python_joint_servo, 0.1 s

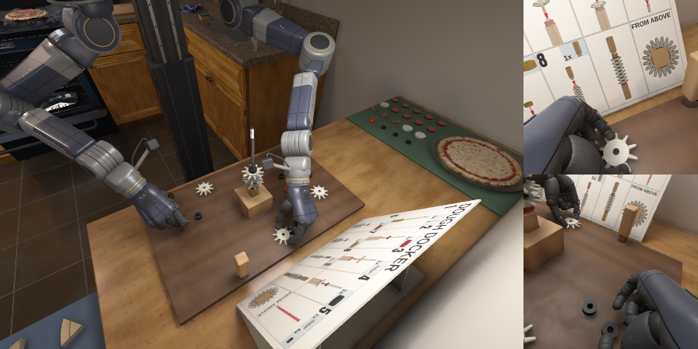R joints 80 60 -109 102 63 -37 27, 459 -200 36, -5 40 -91, 99 13 0, 20, tips 17 22 106, 17 71 108, 6 44 74, -10 40 66, -22 39 60. L joints 17 74 -108 57 65 -26 66, 654 5 31, -1 -41 -91, -100 3 0, 20, tips 16 -21 124, 15 -69 125, 6 -43 74, -10 -40 66, -21 -39 60. Torso joints 587. Base. Camera 878 -225 584, -57 39 -72, 55 84 2
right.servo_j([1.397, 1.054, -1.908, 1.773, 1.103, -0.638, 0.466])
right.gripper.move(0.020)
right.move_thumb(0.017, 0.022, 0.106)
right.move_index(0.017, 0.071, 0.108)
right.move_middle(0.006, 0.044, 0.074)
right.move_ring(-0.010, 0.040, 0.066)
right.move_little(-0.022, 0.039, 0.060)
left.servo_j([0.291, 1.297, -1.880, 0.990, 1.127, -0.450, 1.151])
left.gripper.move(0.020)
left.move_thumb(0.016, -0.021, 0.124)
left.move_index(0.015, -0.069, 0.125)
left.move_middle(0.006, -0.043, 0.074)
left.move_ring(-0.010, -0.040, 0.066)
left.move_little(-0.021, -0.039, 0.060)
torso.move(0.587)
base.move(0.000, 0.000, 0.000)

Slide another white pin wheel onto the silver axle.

right.move_thumb(0.016, 0.022, 0.106)
right.move_middle(0.007, 0.044, 0.074)
right.move_ring(-0.010, 0.041, 0.065)
right.move_little(-0.021, 0.039, 0.059)
left.servo_j([0.294, 1.300, -1.879, 0.999, 1.119, -0.454, 1.159])
left.gripper.move(0.003)
left.move_thumb(0.015, -0.025, 0.125)
left.move_index(0.015, -0.065, 0.125)
left.move_middle(0.006, -0.044, 0.074)
